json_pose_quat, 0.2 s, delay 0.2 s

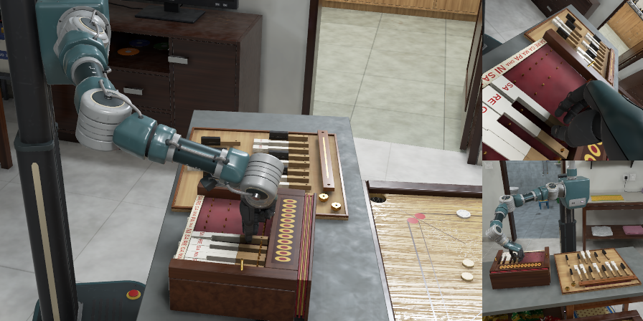R 414 -511 120, -2 -2 -100, 13 99 -3, 12, tips 15 34 126, 22 63 126, 2 60 125, -10 41 66, -21 39 60. Base. Camera 229 -1686 960, 12 86 -49, 99 -12 2
{"arm": {"position": [0.414, -0.511, 0.120], "rotation": [0.009, -0.065, -0.998, 0.012], "gripper": 0.012, "thumb": [0.015, 0.034, 0.126], "index": [0.022, 0.063, 0.126], "middle": [0.002, 0.060, 0.125], "ring": [-0.010, 0.041, 0.066], "little": [-0.021, 0.039, 0.060]}, "base": [0.000, 0.000, 0.000]}

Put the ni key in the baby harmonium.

{"arm": {"position": [0.417, -0.468, 0.166], "gripper": 0.020, "thumb": [0.015, 0.029, 0.125], "index": [0.023, 0.064, 0.126], "middle": [0.005, 0.064, 0.126], "little": [-0.021, 0.040, 0.059]}}
